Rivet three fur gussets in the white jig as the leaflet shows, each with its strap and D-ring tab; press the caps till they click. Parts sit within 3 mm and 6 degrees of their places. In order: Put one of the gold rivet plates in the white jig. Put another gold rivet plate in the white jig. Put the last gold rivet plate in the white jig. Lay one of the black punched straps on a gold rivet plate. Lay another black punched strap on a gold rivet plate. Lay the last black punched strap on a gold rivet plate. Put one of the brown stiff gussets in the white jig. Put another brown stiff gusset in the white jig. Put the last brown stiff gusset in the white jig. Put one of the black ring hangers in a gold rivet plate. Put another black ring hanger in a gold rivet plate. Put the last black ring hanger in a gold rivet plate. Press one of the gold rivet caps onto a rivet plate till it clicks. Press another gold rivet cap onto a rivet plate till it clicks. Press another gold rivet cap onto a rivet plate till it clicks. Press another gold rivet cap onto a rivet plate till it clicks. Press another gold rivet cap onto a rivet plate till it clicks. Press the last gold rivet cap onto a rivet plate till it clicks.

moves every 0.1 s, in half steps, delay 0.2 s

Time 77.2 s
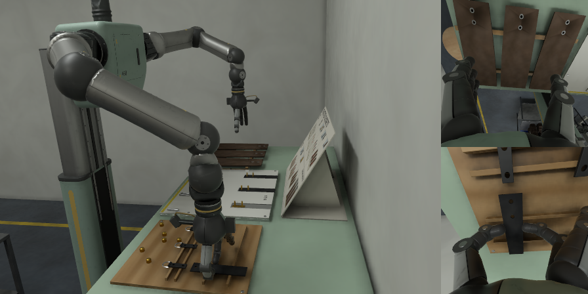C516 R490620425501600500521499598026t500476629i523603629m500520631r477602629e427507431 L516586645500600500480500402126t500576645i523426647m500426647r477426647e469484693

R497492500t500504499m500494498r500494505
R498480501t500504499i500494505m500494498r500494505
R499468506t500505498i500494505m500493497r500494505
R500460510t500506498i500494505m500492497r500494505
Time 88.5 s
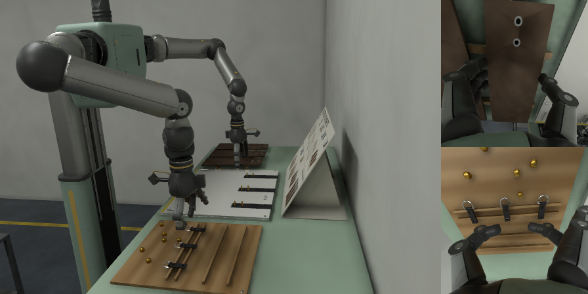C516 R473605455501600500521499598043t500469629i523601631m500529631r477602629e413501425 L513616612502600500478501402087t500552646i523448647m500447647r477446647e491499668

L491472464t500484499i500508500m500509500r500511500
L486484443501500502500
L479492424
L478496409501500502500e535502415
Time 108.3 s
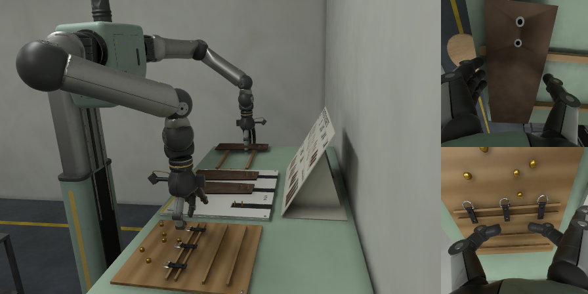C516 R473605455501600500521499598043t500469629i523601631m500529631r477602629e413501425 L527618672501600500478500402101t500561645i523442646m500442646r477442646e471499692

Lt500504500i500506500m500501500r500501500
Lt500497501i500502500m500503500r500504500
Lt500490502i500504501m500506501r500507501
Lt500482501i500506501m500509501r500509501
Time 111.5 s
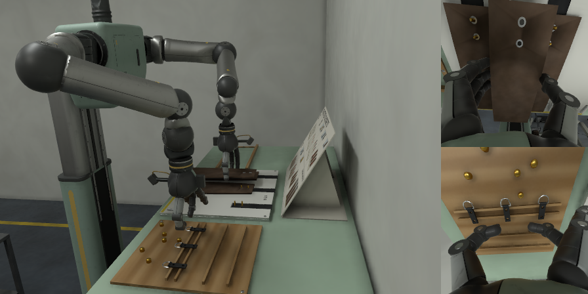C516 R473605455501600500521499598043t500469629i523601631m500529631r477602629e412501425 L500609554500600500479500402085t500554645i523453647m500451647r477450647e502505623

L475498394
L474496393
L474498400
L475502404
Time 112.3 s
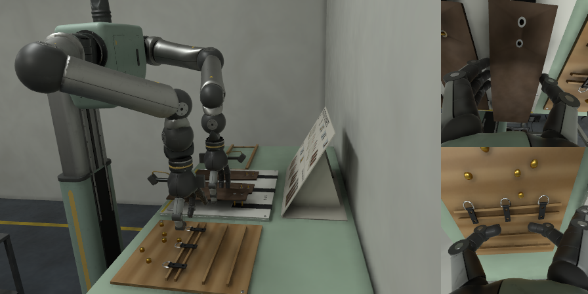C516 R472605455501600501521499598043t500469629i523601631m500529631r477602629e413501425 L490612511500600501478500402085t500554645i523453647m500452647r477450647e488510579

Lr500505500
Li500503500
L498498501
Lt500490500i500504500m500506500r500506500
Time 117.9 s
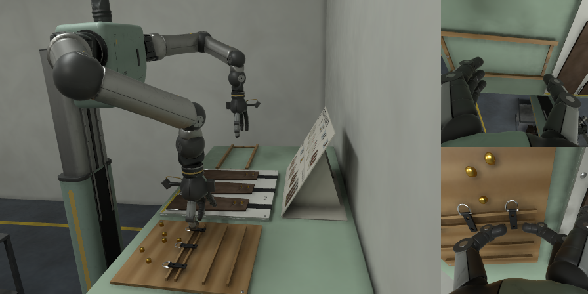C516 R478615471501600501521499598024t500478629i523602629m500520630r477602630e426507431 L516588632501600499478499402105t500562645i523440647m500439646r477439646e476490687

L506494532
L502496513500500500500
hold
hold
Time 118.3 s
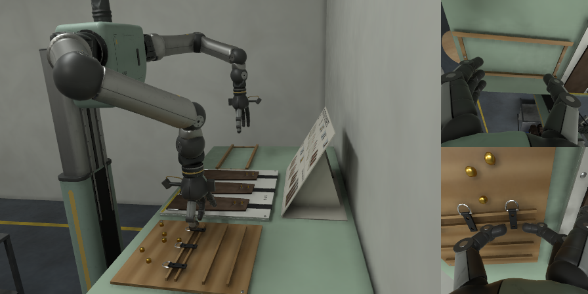C516 R478615471501600501521499598024t500478629i523602629m500520630r477602630e427507431 L518586643500600499478499402105t500562645i523440647m500439646r477439646e470490693

hold
R499508498
R499518498497502500500
R499522498
R498518501
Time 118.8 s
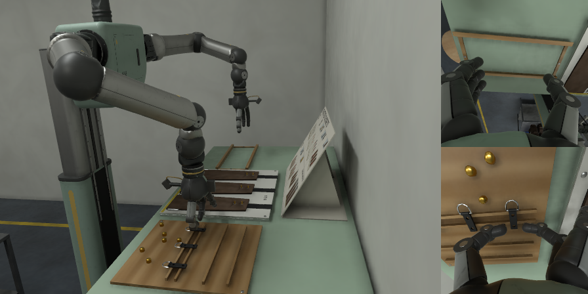C516 R478616471501600501521499598024t500478629i523602629m500520630r477602630e427507431 L518586643500600499478499402105t500562645i523440647m500439646r477439646e470490693

R497512500
hold
hold
hold
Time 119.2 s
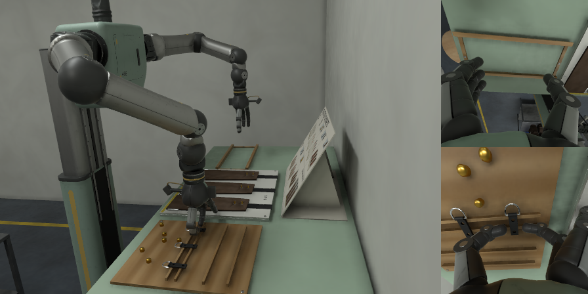C516 R478620471501600499522500598024t500478629i523602629m500520630r477602630e428509432 L518586643500600499478499402105t500562645i523440647m500439646r477439646e470490693

R498498501t500502500m500498500
Rt500505500m500495500
hold
Rt500504500m500495500
Rt500503500m500495500
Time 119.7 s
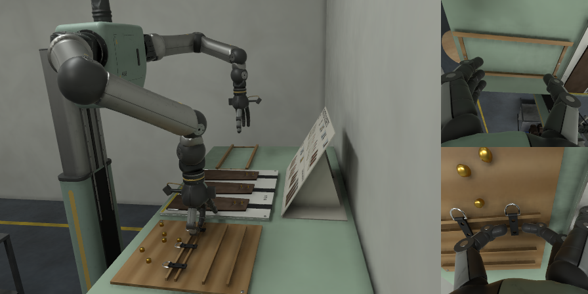C516 R478620471501600499522500598021t500480629i523602629m500518630r477602630e428509432 L518586643500600499478499402105t500562645i523440647m500439646r477439646e470490693

Rt500503500m500495500
Rt500503500m500495500
Rt500504500m500495500
Rt500499500m500499500
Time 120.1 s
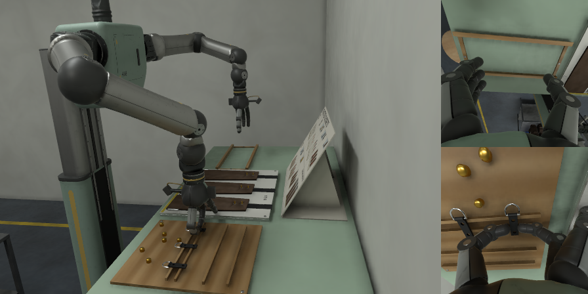C516 R478620471501600499522500598011t500484629i523602629m500512630r477602630e428509432 L518586643500600499478499402105t500562645i523440647m500439646r477439646e470490693

Rt500501498i500498501m500496497r500499501
R497498500t500502497i500494505m500495496r500497503
R497486500t500504498i500494505m500494497r500495504
R500474500t500505498i500494505r500494505
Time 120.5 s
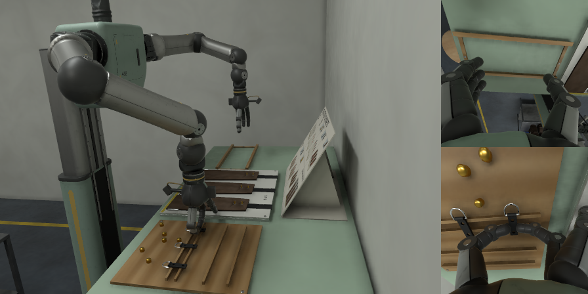C516 R478620471501600499522500598008t500484629i523600631m500510630r477601630e428509432 L518586643500600499478499402105t500562645i523440647m500439646r477439646e470490693

R503464508i500494505m500493497r500494505
R505462516t500506497i500493505m500492496r500494505
R510470530503500500500i500493504m500491495r500494505
R519480546i500493504e537494517
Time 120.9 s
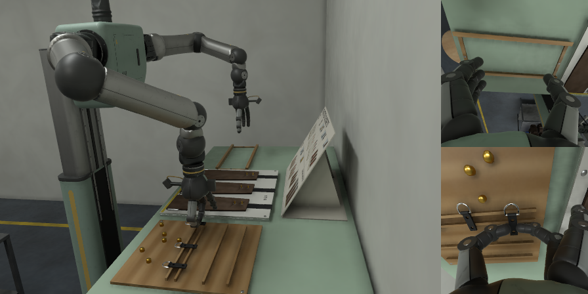C516 R478614472501600499522500598008t500485629i523594636m500510631r477595635e427507431 L518586643500600499478499402105t500562645i523440647m500439646r477439646e470490693

R527492564503500500500i500493504r500497502e556500529
R535496581504500499500i500493504
R540498595i500493504
R539498598503500498500
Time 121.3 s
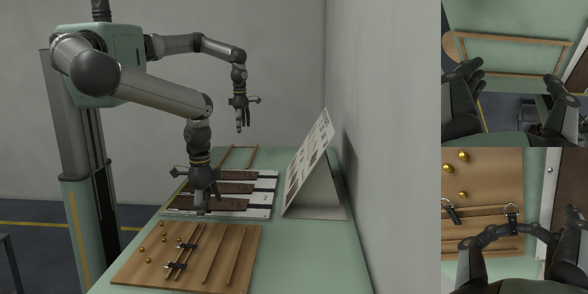C516 R484611486501600502522498598008t500485629i523584642m500510631r477588641e438507437 L518586643500600499478499402105t500562645i523440647m500439646r477439646e470490693

R540500599504500499500
R539500598504500499500e566514563
R539498598504500499500e564508567
R542498598505500496500e560510572
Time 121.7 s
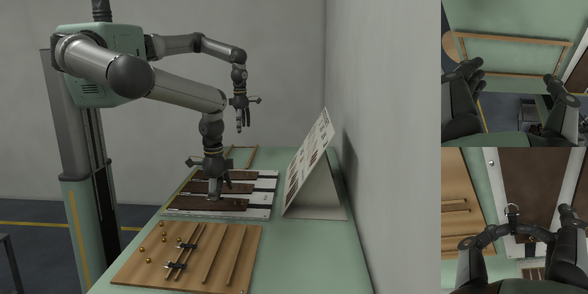C516 R492611505501600504522495598008t500485629i523579645m500510631r477587641e449510446 L518586643500600499478499402105t500562645i523440647m500439646r477439646e470490693

R542498598505500496500e554514574
R541498597e549514578
R541498597504500499500e546508580
R541498597506498498500
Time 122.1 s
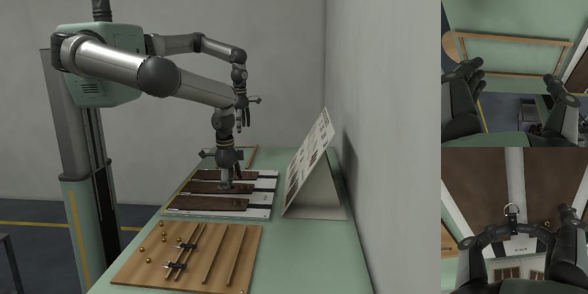C516 R503611530503600508522492597008t500485629i523579645m500510631r477587641e464513466 L518586643500600499478499402105t500562645i523440647m500439646r477439646e470490693

R541498597
R540498595503500498500
R538498596506500498500
R538500596506500498500
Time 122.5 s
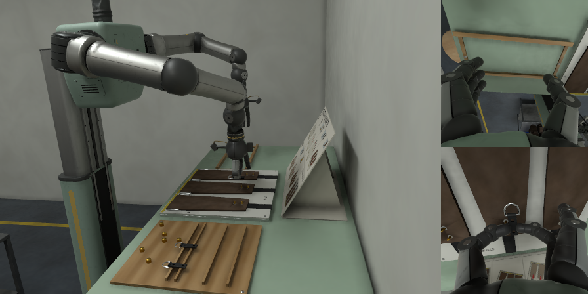C516 R511611549503599510521489597008t500485629i523579645m500510631r477587641e471514480 L518586643500600499478499402105t500562645i523440647m500439646r477439646e470490693

R538504589
R533508575503500498500
R519516546
R505522516
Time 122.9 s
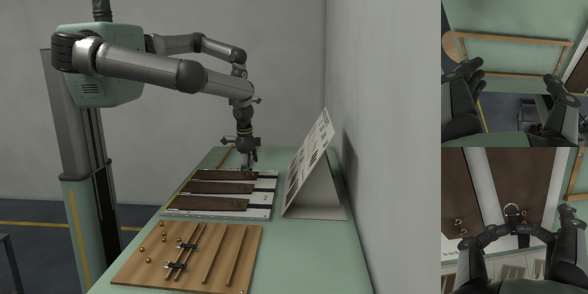C516 R519612569503599513521486597008t500485629i523579645m500510631r477587641e475516501 L518586643500600499478499402105t500562645i523440647m500439646r477439646e470490693

R499516498
hold
hold
hold
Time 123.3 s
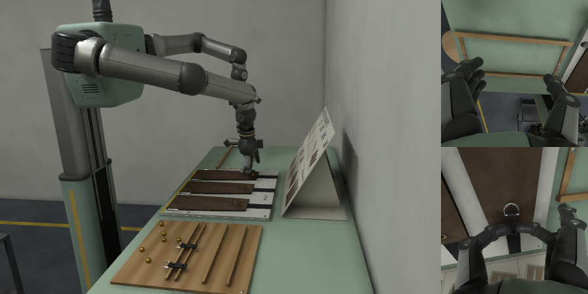C516 R521615573503599514521485597008t500485629i523579645m500510631r477587641e475518509 L518586643500600499478499402105t500562645i523440647m500439646r477439646e470490693

hold
hold
R496496498
R495496496
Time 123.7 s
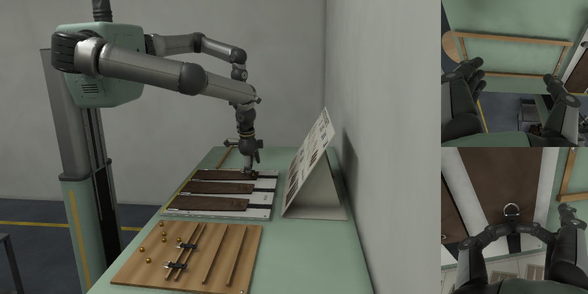C516 R521615573503599514521485597008t500485629i523579645m500510631r477587641e475518509 L518586643500600499478499402105t500562645i523440647m500439646r477439646e470490693

hold
hold
hold
R499502498
R499504498
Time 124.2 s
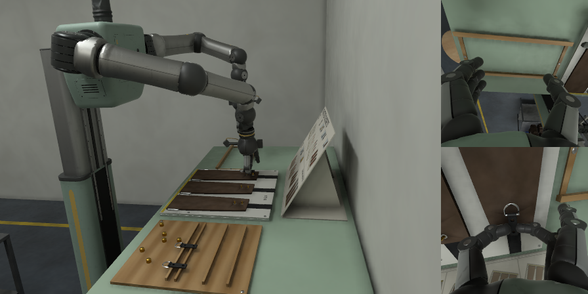C516 R521615573504599514521485597008t500485629i523579645m500510631r477587641e475518508 L518586643500600499478499402105t500562645i523440647m500439646r477439646e470490693

R498504497
R496504498
R496506498
R497506500
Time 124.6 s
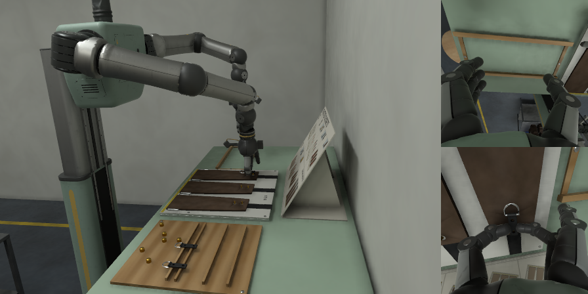C516 R521616573504599514521485597008t500485629i523579645m500510631r477587641e475519509 L518586643500600499478499402105t500562645i523440647m500439646r477439646e470490693

R497506500
R496506498
R498502497
hold
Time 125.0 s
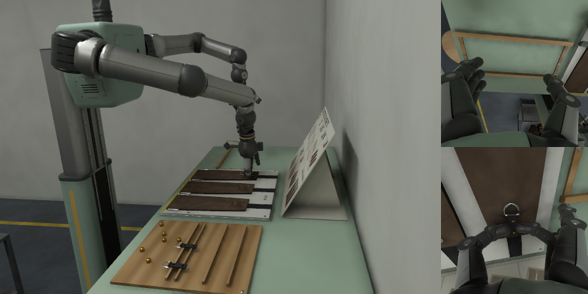C516 R521618573503599514521485597008t500485629i523579645m500510631r477587641e475520510 L518586643500600499478499402105t500562645i523440647m500439646r477439646e470490693

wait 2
Rt500503499m500495498r500501499
Rt500501500m500499500r500501500
Rt500499500m500501500r500501500
hold
Rt500498500m500502500
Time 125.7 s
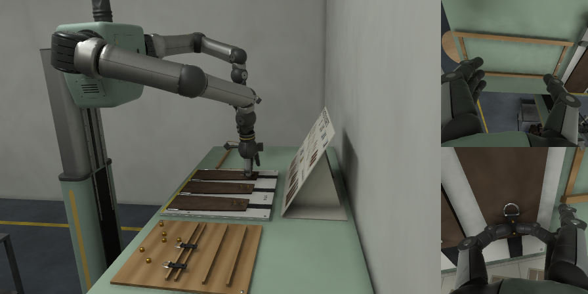C516 R521618573504599514521485597008t500485630i523579645m500510631r477586642e475520510 L518586643500600499478499402105t500562645i523440647m500439646r477439646e470490693

Rt500496500i500510495m500505500r500506496
Rt500493500i500514492m500508500r500506496
Rt500495500i500516489m500508500r500511492
Ri500512491r500506495
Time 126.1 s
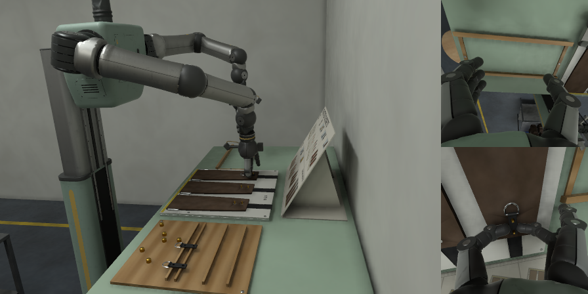C516 R521618573504599514521485597012t500483629i523582644m500512631r477587641e475520510 L518586643500600499478499402105t500562645i523440647m500439646r477439646e470490693

Ri500510492r500505496
Rr500506495
Ri500504497r500506494
R496492498r500505496e504490505
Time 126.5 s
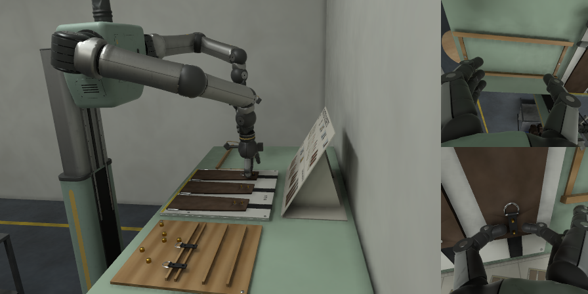C516 R521618573504599514521485597024t500478629i523598633m500520631r477596635e475520510 L518586643500600499478499402105t500562645i523440647m500439646r477439646e470490693

R496478498i500501499
R493468488
R484464467
R475470442
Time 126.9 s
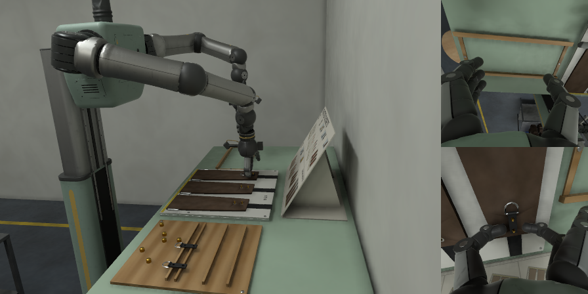C516 R521616573504599514521485597025t500478629i523602630m500520631r477603629e476517507 L518587643500600499478499402105t500562645i523440647m500439646r477439646e470490693

R467482420497500500500
R460494405496498501500
R458498402497500502500
R458500402497500502500e474492417
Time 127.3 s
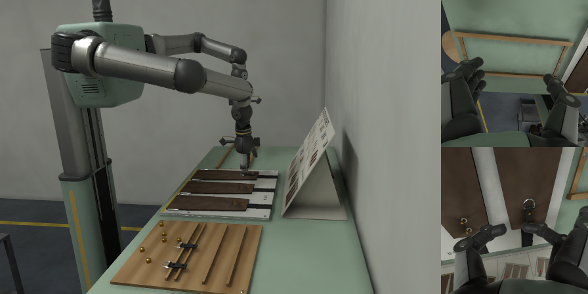C516 R517611562504599513521486597025t500478629i523602629m500520631r477603629e475515494 L518586643500600499478499402105t500562645i523440647m500439646r477439646e470490693

R457500400e469490416
R457498400497500502500e464492420
R456500399496500501500e461490422
R458500402496500501500 Le505492496
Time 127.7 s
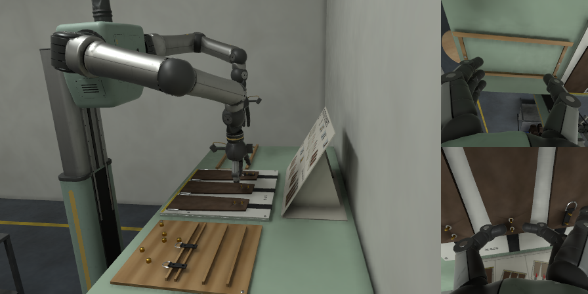C516 R508611540504599511520489597025t500478629i523603629m500520631r477603629e469514474 L518586643500600499478499402105t500562645i523440647m500439646r477439646e470490693

R460498401
R459498399497500502500
R457500400
R458498402497500500500
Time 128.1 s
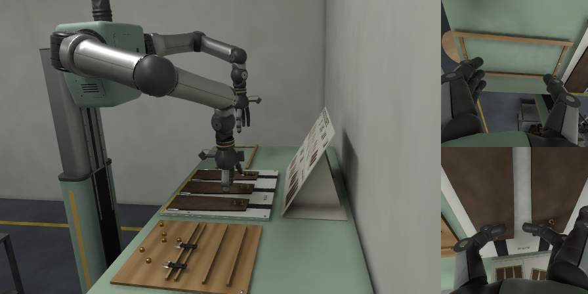C516 R500611519503600508521491597025t500478629i523603629m500520631r477603629e458511457 L518586643500600499478499402105t500562645i523440647m500439646r477439646e470489693

R457498400496500501500
R459500399
R460500401497500502500
R458500402e437482457
